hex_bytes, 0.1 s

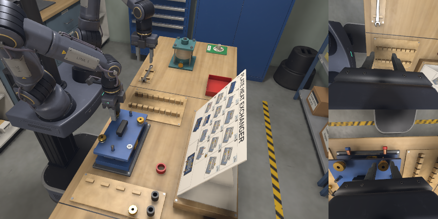R -172 648 676, 0 100 0, 17 0 98, 39. L -69 553 954, 0 100 0, 97 0 -24, 50. Base. Camera 756, 3 67 74, 100 -4 0

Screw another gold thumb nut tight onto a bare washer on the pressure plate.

8008008008017FB582FFF8008008008008008008BF800800800
